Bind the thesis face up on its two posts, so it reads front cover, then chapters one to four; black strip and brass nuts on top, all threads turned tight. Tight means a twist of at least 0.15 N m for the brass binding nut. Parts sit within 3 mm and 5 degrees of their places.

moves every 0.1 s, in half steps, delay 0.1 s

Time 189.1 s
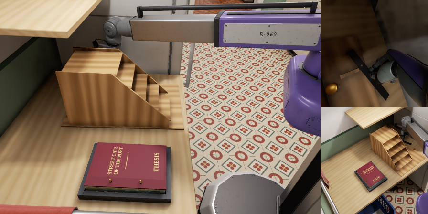C538 R449638475523589460448546572000t516543622i524554621m507552624r492531578l482532570e478576467

Rt499490500i500508502m500510500
Rt499486500i500513502m500511499
Rm499512500
Ri499506500
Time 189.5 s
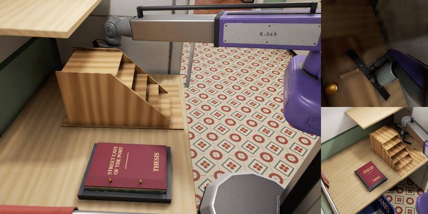C538 R449638475523589460448546572015t515533622i524563623m507562623r492531578l482532570e478576467

hold
Rm500501500
Rt500499500
hold
hold
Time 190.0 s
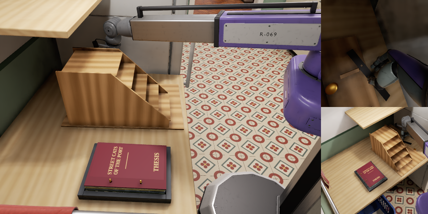C538 R449638475523589460448546572023t515529622i523567623m506567623r492531578l482532570e478576468

R502490500
R502480500m501501500
R502466500m500501500
R504460500
R502462500
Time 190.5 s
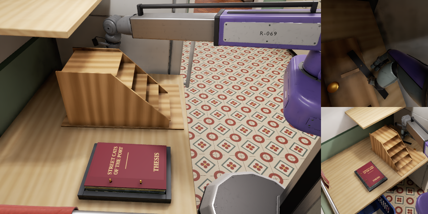C538 R449634475523589460448546572024t515528622i523567623m507567623r492531578l482532570e478573467

R502472502
hold
R502494500m500499500
hold
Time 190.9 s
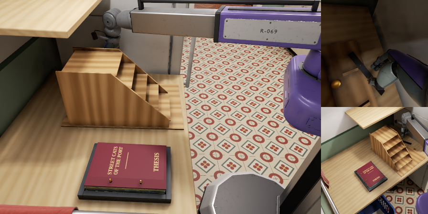C538 R449629475523589460448546572024t515528622i523567623m506568623r492531578l482532570e478569468

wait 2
R506500500502494504500t500504500i500499501m500496500
R508502500506486508500t500506500i500497501m500495500
R514504498510476512500i500496500m500495500
R518504498512468516500t500505500i500493499m500495500
